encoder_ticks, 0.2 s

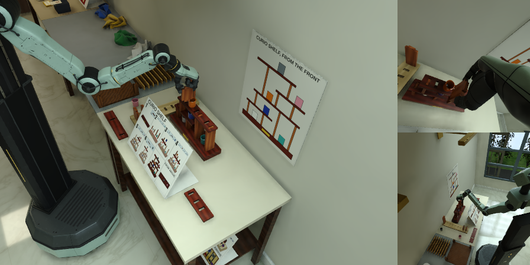R joints -31 32 85 7 -81 -10, 646 388 1114, 0 -1 -100, 74 67 -1, 32, tips 19 21 148, 19 90 150, 8 54 75, -14 52 67. Torso joints 834. Base. Camera 1157 -763 2111, -25 65 -72, 92 39 4
1696,2411,3015,2124,1129,1931,32,19,21,148,19,90,150,8,54,75,-14,52,67,834,0,0,2048

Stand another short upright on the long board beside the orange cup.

1723,2465,2918,2195,1160,1824,17,21,42,144,22,69,146,8,53,76,-14,52,67,834,0,0,2048
